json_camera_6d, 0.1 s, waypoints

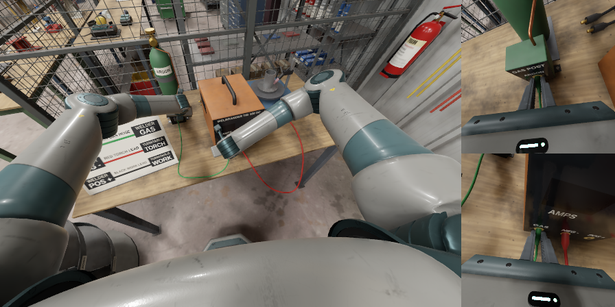R -30 -27 803, -9 -2 100, 94 -32 8, 15. L -319 -212 930, -37 4 93, 92 -12 37, 14. Base. Head -9 55. Camera 706, 0 -57 -82
{"right": {"position": [-0.030, -0.027, 0.803], "rotation": [-0.315, -0.948, -0.046, 0.945, -0.318, 0.081], "gripper": 0.015}, "left": {"position": [-0.319, -0.212, 0.930], "rotation": [-0.127, -0.992, -0.006, 0.921, -0.120, 0.370], "gripper": 0.014}, "base": [0.000, 0.000, 0.000], "head": [-0.161, 0.961]}

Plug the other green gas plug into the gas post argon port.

{"right": {"position": [-0.029, -0.025, 0.801], "rotation": [-0.321, -0.946, -0.043, 0.942, -0.324, 0.083], "gripper": 0.000}, "left": {"position": [-0.318, -0.211, 0.929], "rotation": [-0.135, -0.991, 0.000, 0.921, -0.125, 0.368], "gripper": 0.000}, "base": [0.000, 0.000, 0.000], "head": [-0.161, 0.961]}
